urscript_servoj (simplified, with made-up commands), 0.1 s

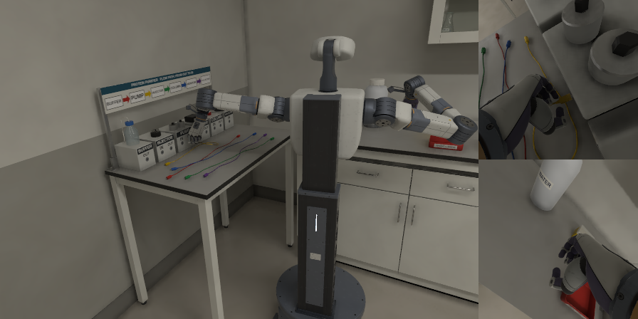R joints 44 64 -23 118 -120 89 -145, 521 -344 1063, 0 0 -100, 100 0 0, 13, tips 17 27 106, 17 67 108, 6 43 74, -10 40 66, -22 39 60. L joints 55 109 -77 82 -96 82 -26, 224 778 956, 33 18 -93, 94 -15 31, 10, tips 17 -29 106, 18 -65 108, 6 -43 74, -10 -41 65, -21 -39 59. Torso joints 703. Base. Camera -1359 -176 1546, 86 37 -37, 37 -93 -6
right: servoj([0.7717, 1.1197, -0.4093, 2.0543, -2.0879, 1.5594, -2.5326])
right: rq_move(221)
right: set_thumb([0.017, 0.027, 0.106])
right: set_index([0.017, 0.067, 0.108])
right: set_middle([0.006, 0.043, 0.074])
right: set_ring([-0.010, 0.040, 0.066])
right: set_little([-0.022, 0.039, 0.060])
left: servoj([0.9606, 1.9047, -1.3415, 1.4335, -1.6830, 1.4308, -0.4606])
left: rq_move(229)
left: set_thumb([0.017, -0.029, 0.106])
left: set_index([0.018, -0.065, 0.108])
left: set_middle([0.006, -0.043, 0.074])
left: set_ring([-0.010, -0.041, 0.065])
left: set_little([-0.021, -0.039, 0.059])
set_torso([0.703])
set_base([0.000, 0.000, 0.0000])

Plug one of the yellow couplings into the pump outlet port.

right: servoj([0.7708, 1.1206, -0.4086, 2.0547, -2.0873, 1.5586, -2.5326])
right: set_index([0.017, 0.067, 0.107])
right: set_little([-0.021, 0.039, 0.060])
left: servoj([0.9604, 1.9067, -1.3420, 1.4355, -1.6813, 1.4307, -0.4613])
left: set_index([0.017, -0.065, 0.108])
left: set_middle([0.006, -0.044, 0.074])
left: set_ring([-0.010, -0.040, 0.066])
set_base([0.000, 0.000, -0.0001])
